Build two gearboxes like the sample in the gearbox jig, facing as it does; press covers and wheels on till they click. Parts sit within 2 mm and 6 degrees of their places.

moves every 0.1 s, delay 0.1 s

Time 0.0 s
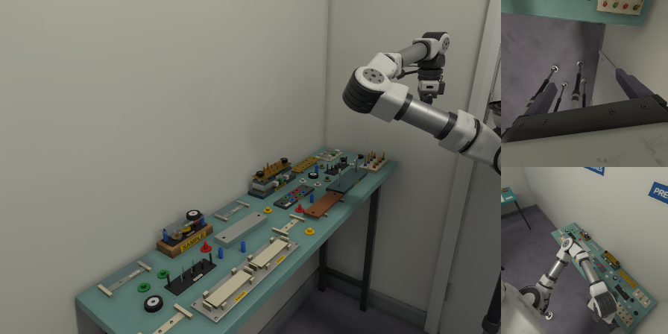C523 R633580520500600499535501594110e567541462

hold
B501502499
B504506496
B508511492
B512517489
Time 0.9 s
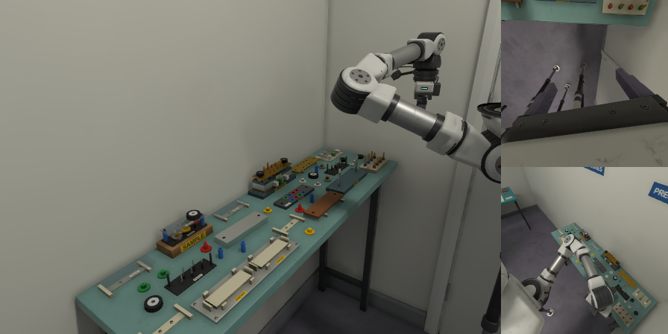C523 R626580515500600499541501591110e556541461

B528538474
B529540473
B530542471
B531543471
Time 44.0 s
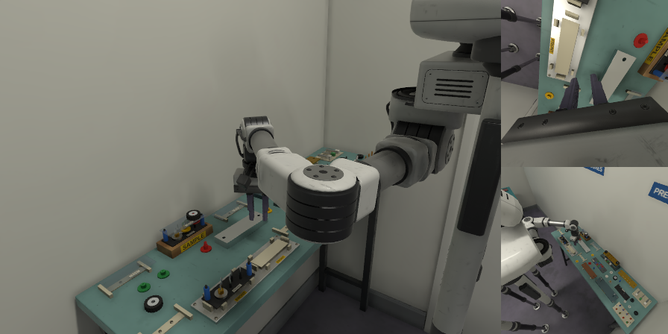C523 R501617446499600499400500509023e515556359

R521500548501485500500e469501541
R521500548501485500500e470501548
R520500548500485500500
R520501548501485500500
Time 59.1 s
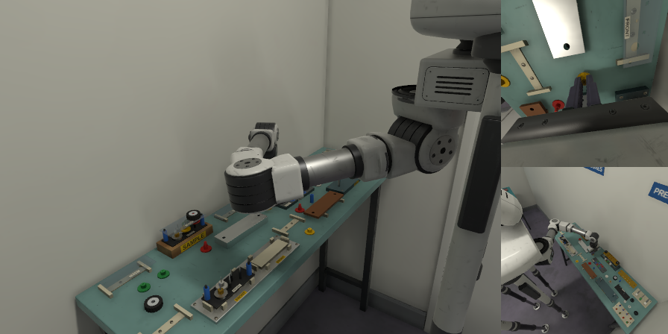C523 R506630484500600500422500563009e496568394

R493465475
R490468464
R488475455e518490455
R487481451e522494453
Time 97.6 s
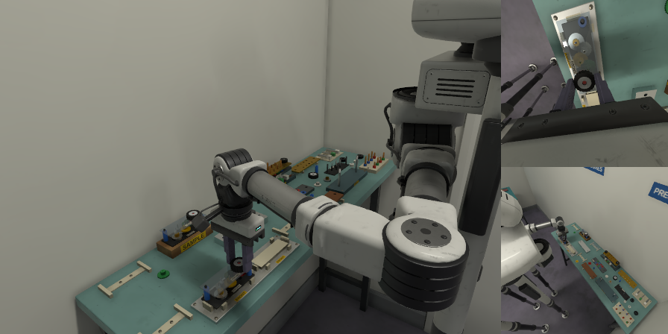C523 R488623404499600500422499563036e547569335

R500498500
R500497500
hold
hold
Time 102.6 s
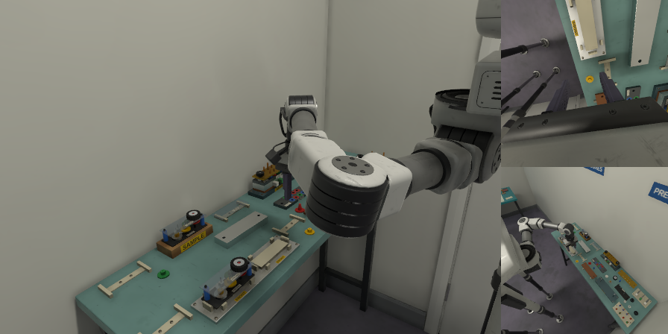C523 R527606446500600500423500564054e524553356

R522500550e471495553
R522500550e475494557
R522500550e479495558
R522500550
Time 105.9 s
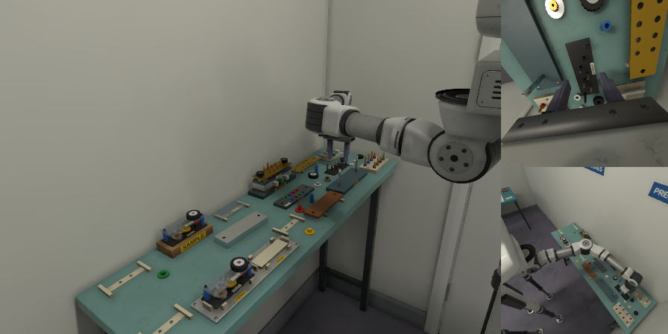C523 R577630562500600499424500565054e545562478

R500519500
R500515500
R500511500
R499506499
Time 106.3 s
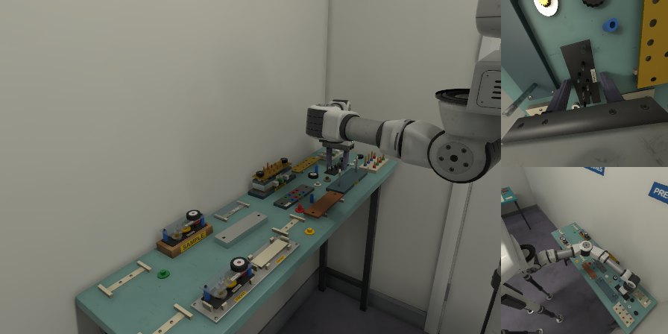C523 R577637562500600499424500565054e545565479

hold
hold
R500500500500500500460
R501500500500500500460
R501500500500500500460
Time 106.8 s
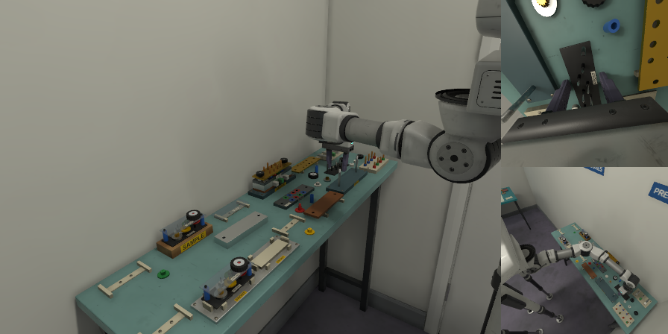C523 R577637562500600499424500565054e545565478

R500500500500500500460
R500500500500500500490
R500500500500500500490
R500500500500500500490
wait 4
R500493500
R500484500
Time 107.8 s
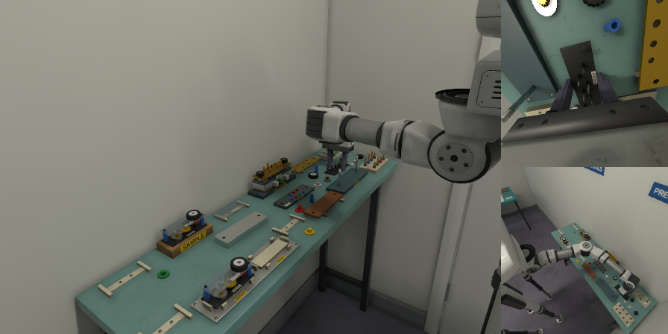C523 R577636562500600499424500565045e545565478

R499470499500499500500e497488499
R497460496500496500500e494484496
R492458486500490500500
R487462474500483500500
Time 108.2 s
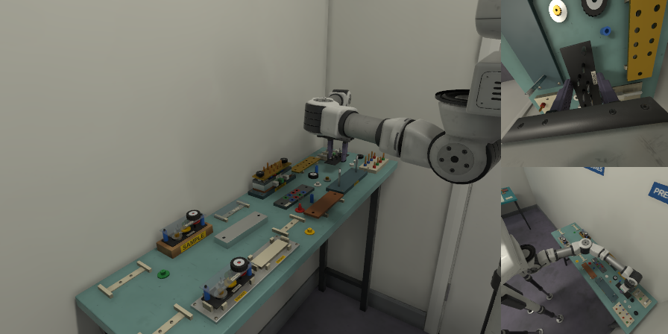C523 R575622559500600500420500559045e542558476

R482472465499477500500
R480479462499474500500
R479486460499473499500
R478491459500472499500
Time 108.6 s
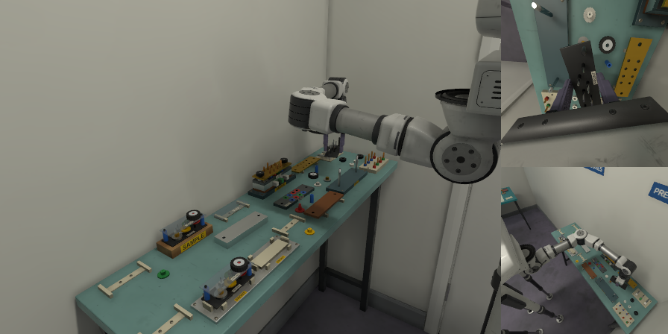C523 R567612544500600499404500528045e529552462

R477494458500471500500
R478496458500471500500
R478498458499472500500
R478499458499472500500
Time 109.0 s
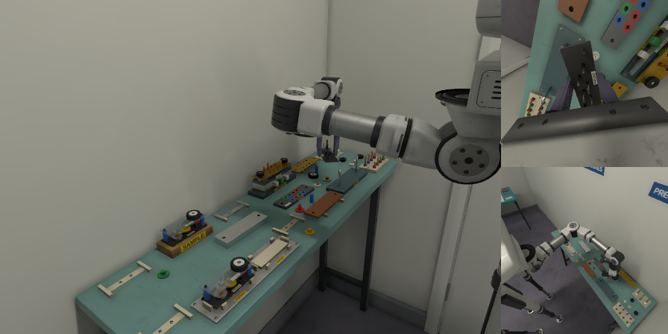C523 R558610527500600500401500486045e519548445

R478500458500472500500
R478500458500472499500
R477500458499471499500
R477500459499471500500
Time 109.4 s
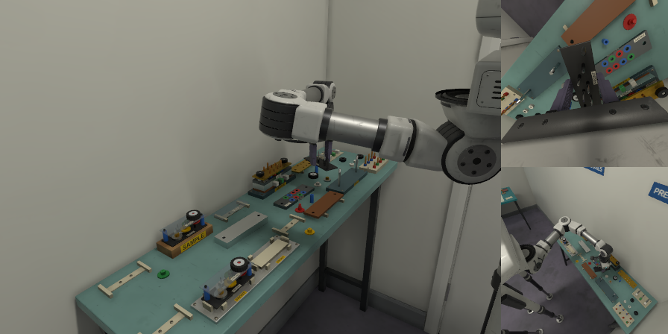C523 R549610509501600500415501448045e512546426

R478500459500472500500
R478500458500472500500
R478500458500472500500
R478500458499472500500e501497453
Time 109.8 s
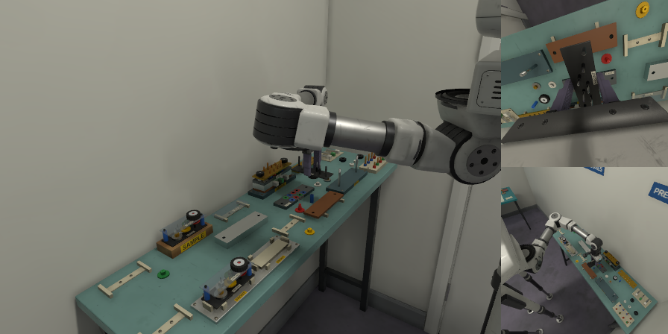C523 R539610491500600500443501418045e510543406

R478500458499472500500
R477500458500472500500
R478500458500472500500
R478500459500472500500
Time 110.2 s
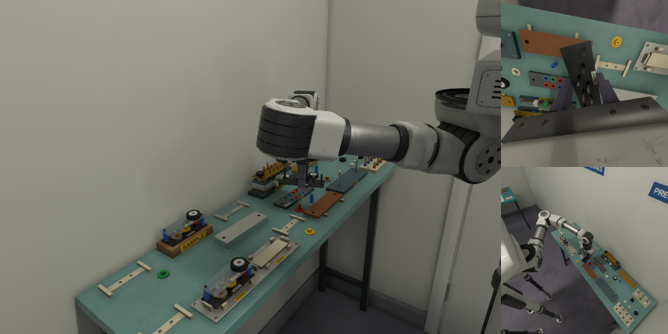C523 R530610474500600501481501402045e513542385

R478500459499472500500
R478501458499472500500
R478502458500472500500
R478503458500472500500
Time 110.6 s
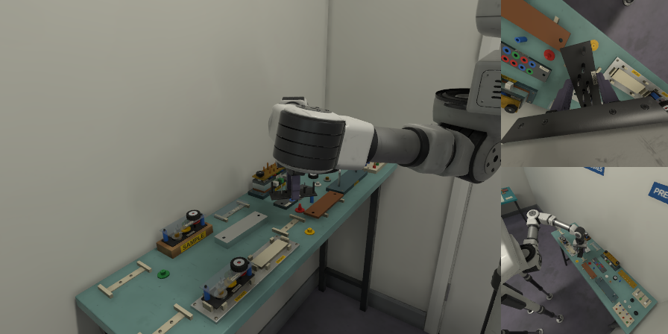C523 R521611456500600500522500402045e521540366

R477505458499472500500e521502463
R477508458499472500500
R478513459500472500500
R480518462500474501500
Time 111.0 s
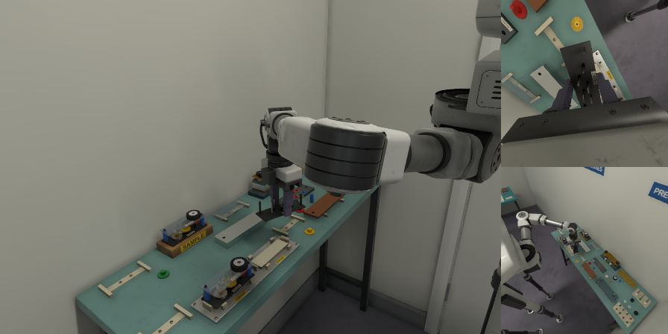C523 R512614439501600500559500419045e530541351

R483525468500479501500
R487529476499484500500
R493527486500490500500
R497520494500496500500
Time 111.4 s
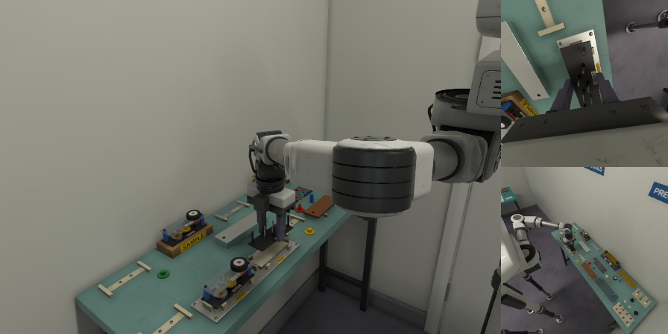C523 R506625429500600500577500436045e534545345

R499511498
hold
hold
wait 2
R501504502
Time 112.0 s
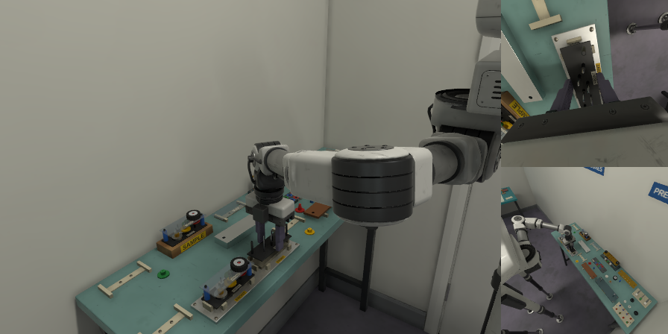C523 R506628428500600500577500437045e534547345

R501508504
R501510503
R500508501
R500506500
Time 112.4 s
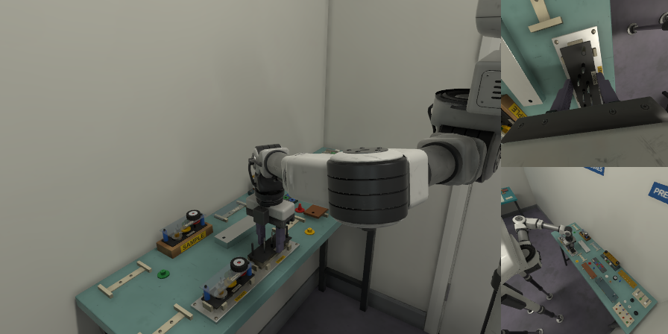C523 R506631429500600500577500437045e533549346

R500504500
R500505500500499500500
R500505500
R500504500
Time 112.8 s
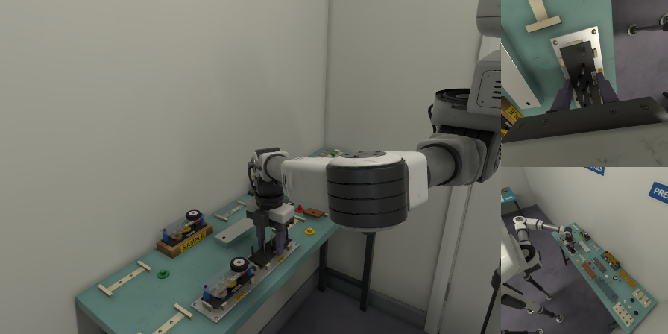C523 R506632429501600501578500437045e533550346

hold
hold
R500498500
R500492500
R500488500
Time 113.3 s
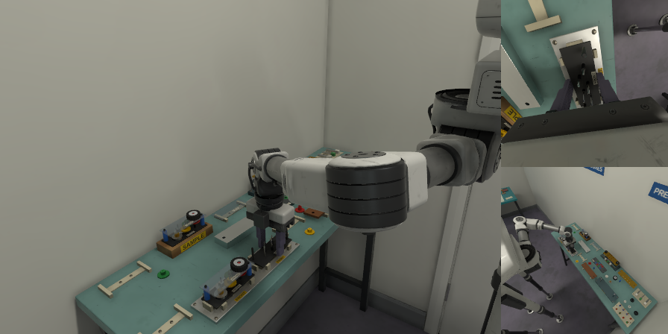C523 R506631429500600500578500437045e533549346

R501487500
R501492500
hold
hold
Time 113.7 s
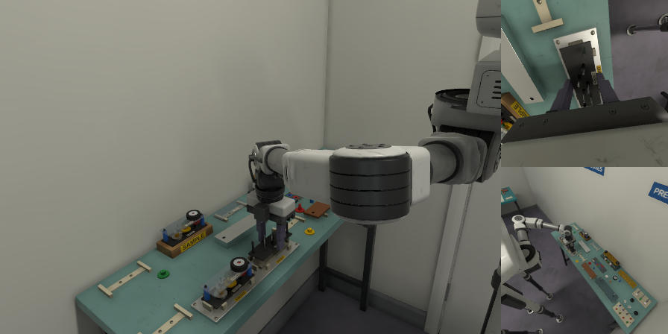C523 R506628429500600500578500437045e533547346

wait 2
R500501501499500501500
R500503501497500502500
R501505501
R501507500499500501500
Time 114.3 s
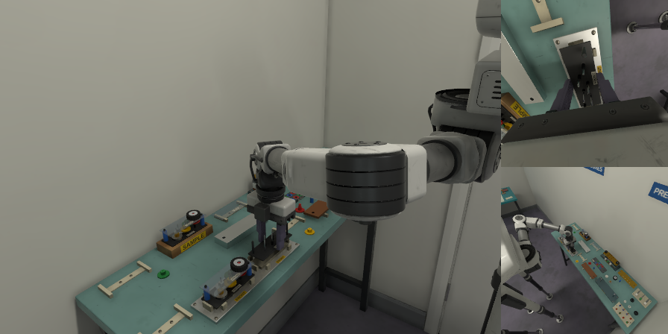C523 R506629429499600497578499437045e532546347

R500508500
R500507500
R500506500
R500504500
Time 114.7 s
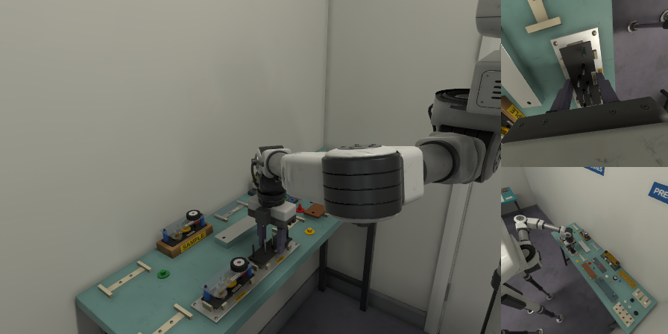C523 R507632429498600497578500437045e531548347

R500504500
R500505500
hold
hold
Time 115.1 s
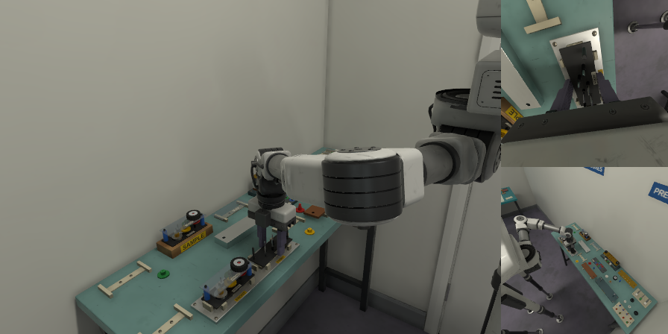C523 R507632429498600498578500437045e531548347

R500503500499500501510
R500503500499500501509
hold
hold
hold
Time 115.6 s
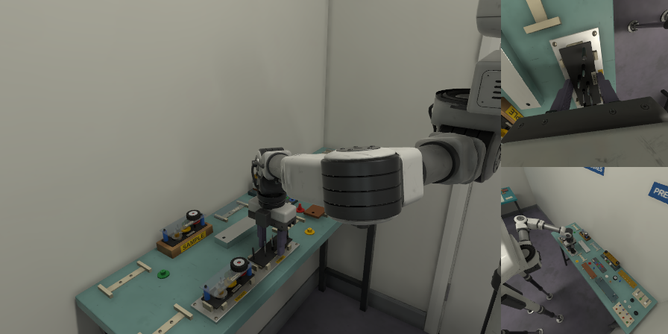C523 R507633429498600497578500437055e531548348

hold
hold
hold
R500494500
R500486500
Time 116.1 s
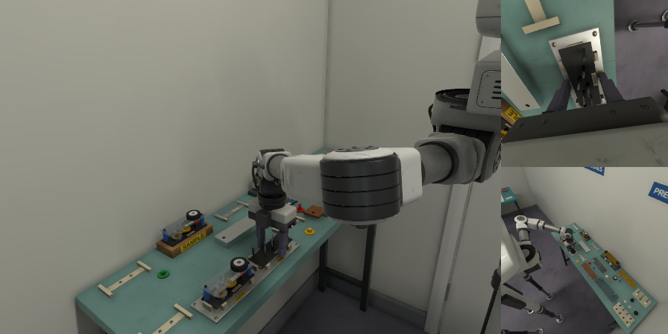C523 R507633430498600497578500437054e531548348

R500474499
R501467502500502500500
R507472514500510499500
R514484526500519499470e488497515
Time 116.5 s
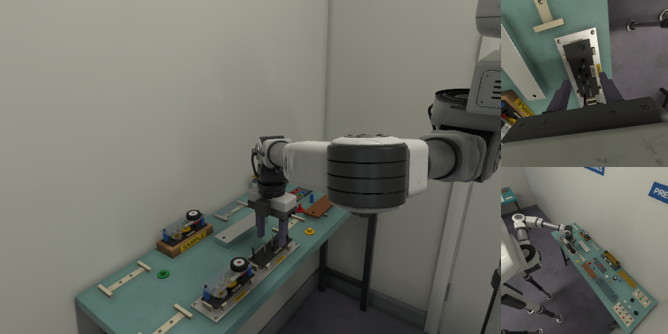C523 R507622430497600497576500435054e532541348

R518494534500525499500e482503521
R520498537500527500500e480503525
R520500538500527500500
R520500539500528499500
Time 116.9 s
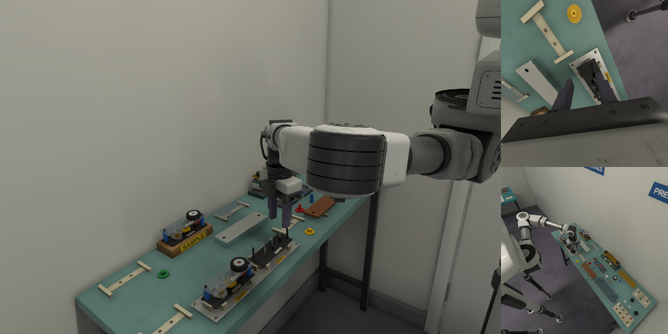C523 R515619444497600498549500413028e524542359

R520500538501528499500
R520500538501528499500
R520500538500527499500
R520500538500527499500
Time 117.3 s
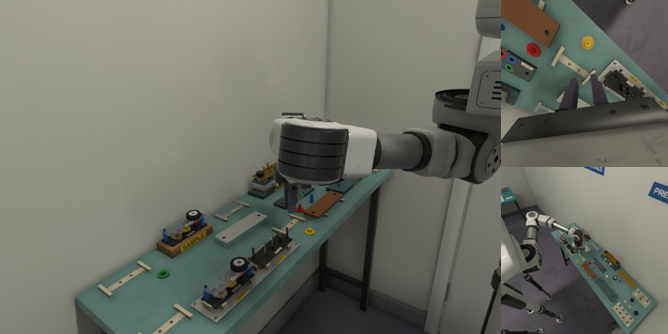C523 R523619460498600499510500400024e516544374

R520500537500528500500
R520500537501528500500
R520500538500527499500
R520501538500527499500
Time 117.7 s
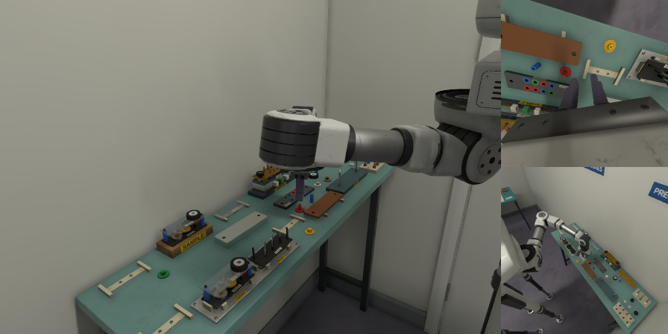C523 R531619476499600500470500405024e511545391

R521503537500528499500e494510543
R520505536500527500500
R517509532500524500500
R514513527500519500500
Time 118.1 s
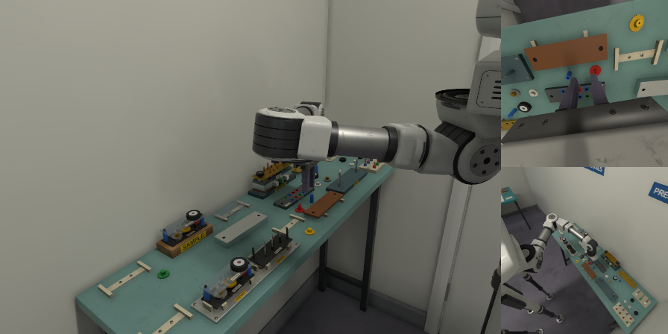C523 R540621491499600499435499424024e510549409

R509515517501512500500
R504514507501506500500
R501509501
hold
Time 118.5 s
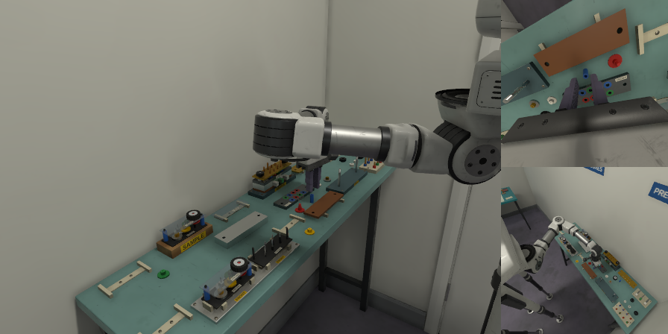C523 R543627497500600500424500435024e510552415

hold
hold
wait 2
R499499501
hold
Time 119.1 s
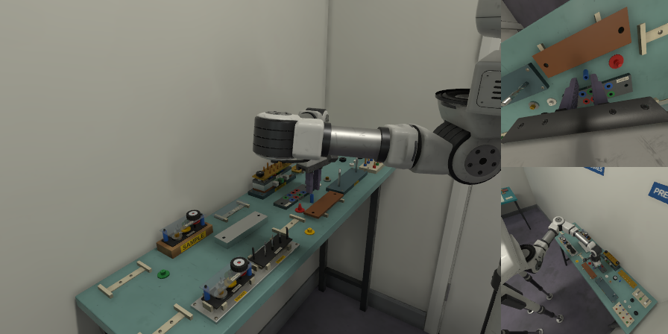C523 R543627497500600500424500435024e510552414

hold
hold
R499504499
R498507498
R498511498
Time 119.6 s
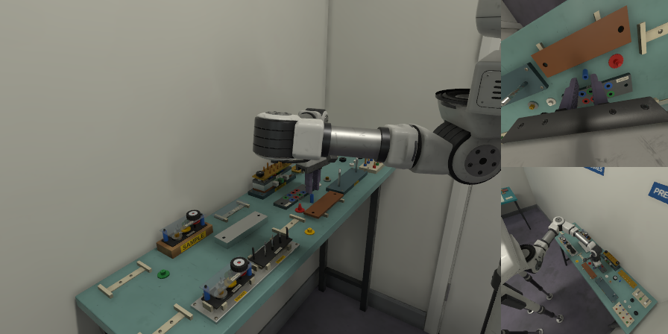C523 R542628497500600500424500435024e509553414

R499512499
R499512500
R500510500
hold
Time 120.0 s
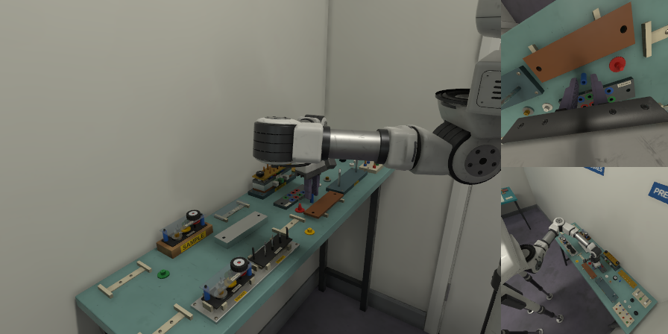C523 R542633497500600500424500435024e509555414

hold
hold
R500500500500500500476
hold
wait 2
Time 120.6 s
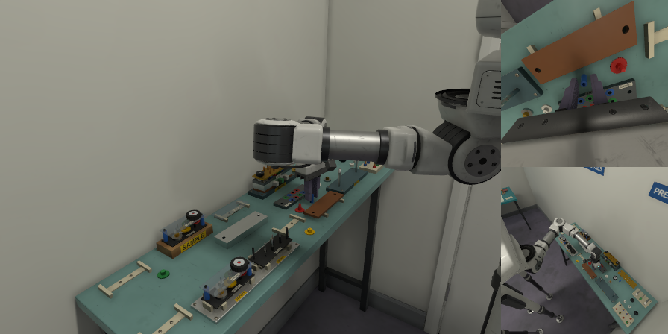C523 R542633497500600500424500435017e509555414

hold
hold
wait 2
R500493500
R499486499
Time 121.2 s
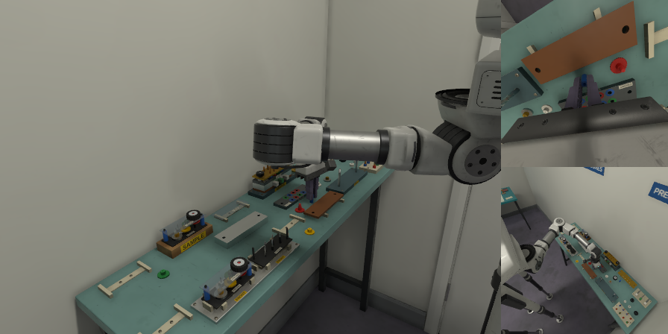C523 R542633497500600500424500435011e509555414

R496476495500503500500
R493470488499506500500
R487467479499511500500
R482471470500515500500
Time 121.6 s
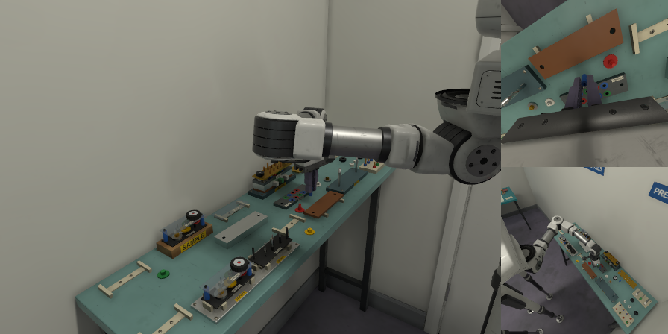C523 R540622494500600500421500439011e510548408

R478477464500518500500e503494454
R477483462499520500500e505497455
R477488461499521500500
R476491460499521500500
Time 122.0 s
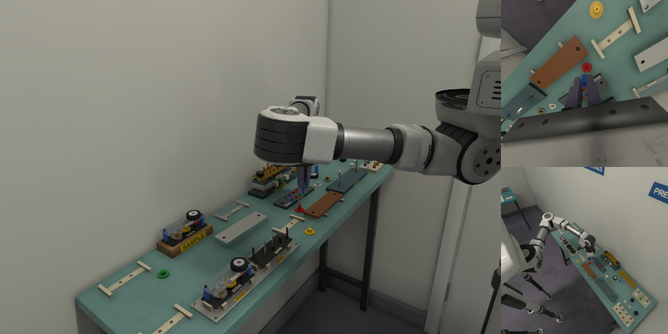C523 R531613479500600500407500463011e512546388

R475494459499521500500
R475496460500521500500
R475498460500521500500
R476499460499521500500
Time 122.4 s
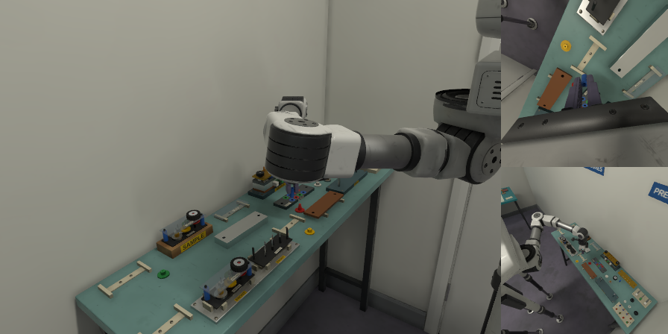C523 R521611462500600500400500492011e518547369

R476500460499521500500
R475500460499521500500
R475500459500522500500
R475500459500522500500
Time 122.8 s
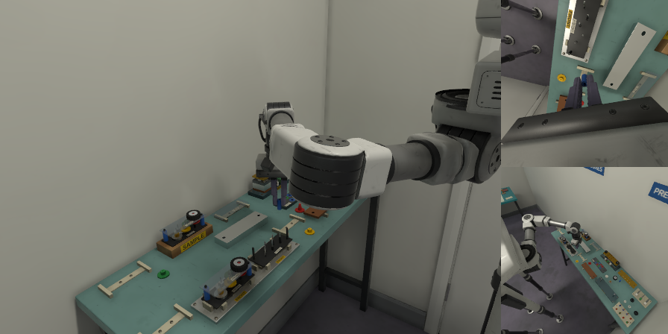C523 R510611445500600500403500522011e526549354

R475500459499521500500
R476500461499521500500
R478501464500519500500
R481502469500516500500
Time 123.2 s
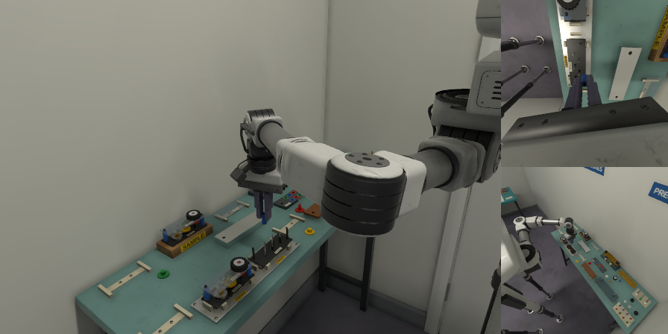C523 R500611429501600500414500551011e534552343

R487505478499512501500
R493508488499507501500
R497506495e502507497
hold
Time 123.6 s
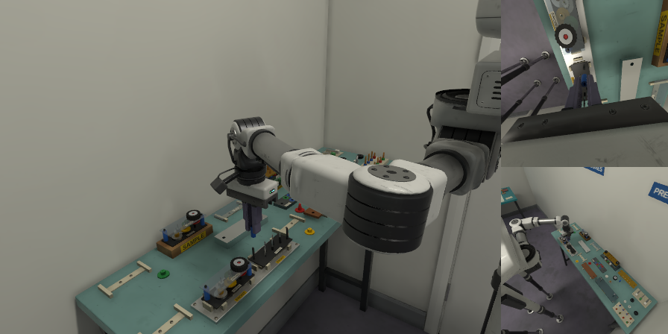C523 R495613421500600500422500563011e537554340

hold
hold
R500507500501500499500
R499514500502500498500
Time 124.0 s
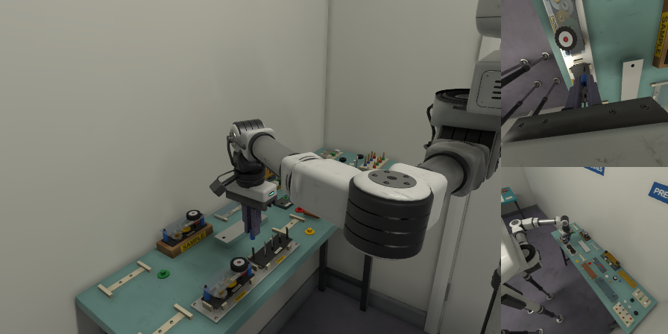C523 R495613420500600500422500563011e537555340

R499515499
R499510500
R500506500
R500505500
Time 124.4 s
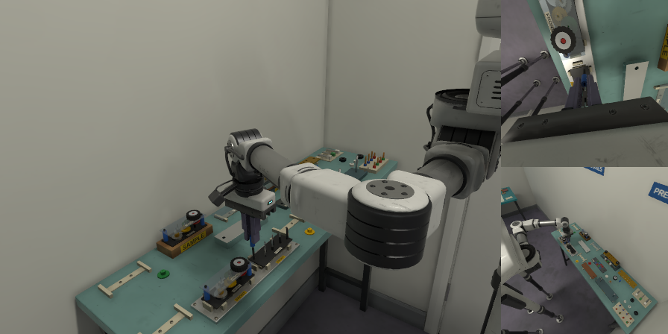C523 R495618420501600502422500563011e537558340

R500504500
R500504500
hold
hold
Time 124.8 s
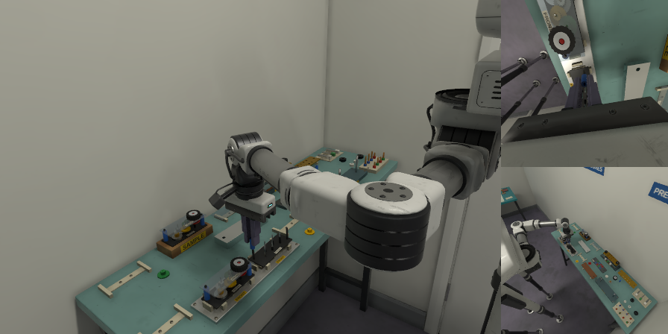C523 R495620420501600501422500563011e537558340

hold
R500503500
R500507500
R500512500
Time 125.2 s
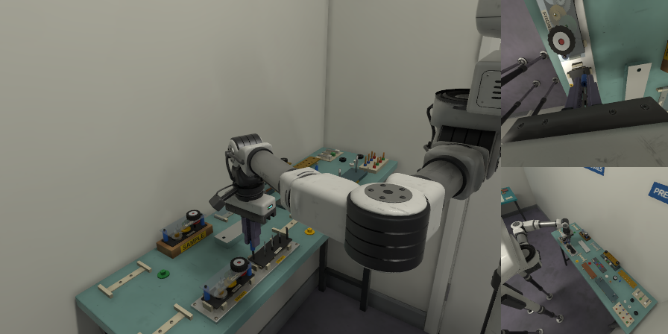C523 R495622420501600501422500563011e537559340

R500515500
R500514500
R500510500500500500510
hold
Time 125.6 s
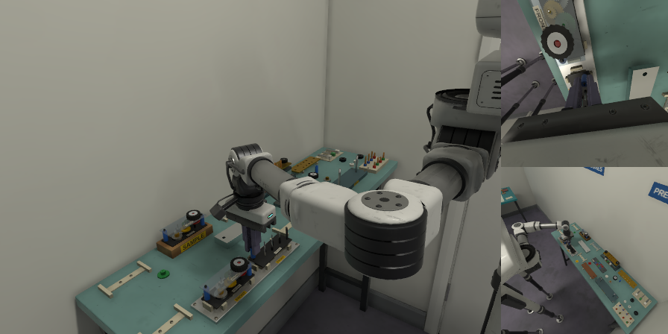C523 R495627420502600502422500563011e537562340

hold
R500500500
hold
hold
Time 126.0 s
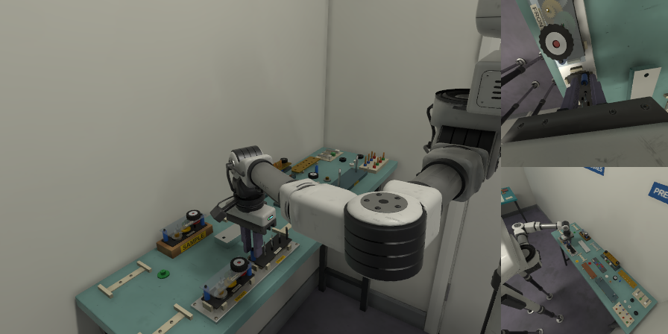C523 R495627420502600502422500563021e537562340

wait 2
R500493500
R500484500
R501471501
R502464505
